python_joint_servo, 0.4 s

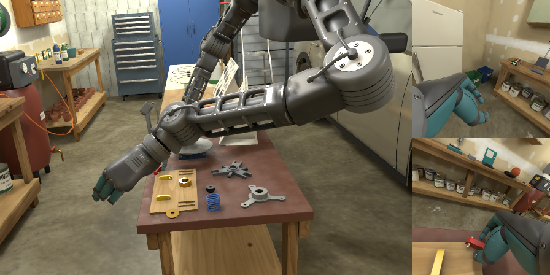R joints 34 44 -96 63 -12 -30 134, 461 -375 31, 8 14 -99, 88 -47 0, 17, tips 15 24 125, 15 69 126, 6 43 74, -10 41 66. L joints -12 62 -19 114 -3 -47 132, 510 396 325, 57 -35 -74, -52 -85 0, 11, tips 15 -28 124, 15 -65 126, 6 -43 74, -10 -41 66. Torso joints 659. Base. Camera 322 1141 704, -5 -94 -34, -100 7 -6
right.servo_j([0.600, 0.770, -1.679, 1.103, -0.214, -0.518, 2.341])
right.gripper.move(0.017)
right.move_thumb(0.015, 0.024, 0.125)
right.move_index(0.015, 0.069, 0.126)
right.move_middle(0.006, 0.043, 0.074)
right.move_ring(-0.010, 0.041, 0.066)
left.servo_j([-0.215, 1.080, -0.326, 1.981, -0.057, -0.825, 2.300])
left.gripper.move(0.011)
left.move_thumb(0.015, -0.028, 0.124)
left.move_index(0.015, -0.065, 0.126)
left.move_middle(0.006, -0.043, 0.074)
left.move_ring(-0.010, -0.041, 0.066)
torso.move(0.659)
base.move(0.000, 0.000, 0.000)

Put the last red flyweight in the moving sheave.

right.servo_j([0.594, 0.770, -1.671, 1.100, -0.219, -0.514, 2.351])
right.gripper.move(0.009)
right.move_thumb(0.015, 0.030, 0.124)
right.move_index(0.015, 0.063, 0.126)
right.move_middle(0.006, 0.043, 0.075)
right.move_ring(-0.010, 0.041, 0.067)
left.servo_j([-0.216, 1.080, -0.326, 1.981, -0.057, -0.824, 2.300])
left.move_index(0.016, -0.066, 0.126)
